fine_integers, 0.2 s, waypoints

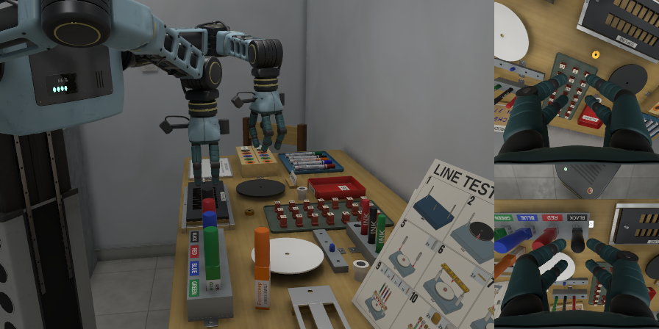R 343 123 190, 0 0 -100, -58 81 0, 28, tips 19 -22 131, 19 22 131, -19 22 131, -19 -22 131. L 382 340 217, 0 0 -100, -82 57 0, 25, tips 19 21 131, 19 -21 132, -19 -21 132, -19 21 132. Base. Camera 865 -627 487, -47 84 -29, 88 48 -2
34320,12272,18983,9583,-29904,-70,2756,1858,-2199,13083,1857,2177,13129,-1857,2177,13129,-1857,-2216,13094,38222,33960,21668,-14493,27809,31,2537,1857,2070,13108,1857,-2088,13152,-1857,-2087,13152,-1857,2089,13151,0,0,0

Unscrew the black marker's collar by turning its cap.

34220,12458,14338,9132,-30064,-87,2760,1858,-2194,13059,1857,2179,13047,-1857,2179,13047,-1857,-2181,13046,38229,33962,21659,-14492,27811,36,2417,1857,1917,13047,1857,-2076,13157,-1857,-2076,13158,-1857,2078,13156,3,12,1
